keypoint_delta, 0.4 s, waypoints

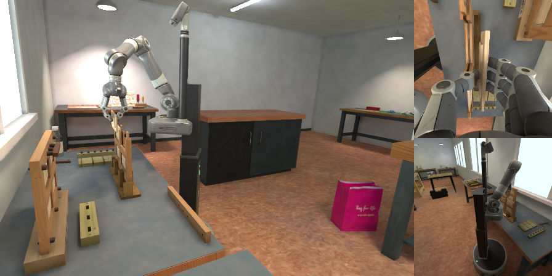R -465 189 1222, -6 100 -3, -88 -7 -47, 9, tips 0 -17 176, 30 15 178, 0 15 178, -30 15 178. Base. Camera 567, 1 22 97, 100 -5 0

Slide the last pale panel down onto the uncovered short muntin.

R540478486492500496508501504t500521490i500489496m500487495r500490496 B500500500
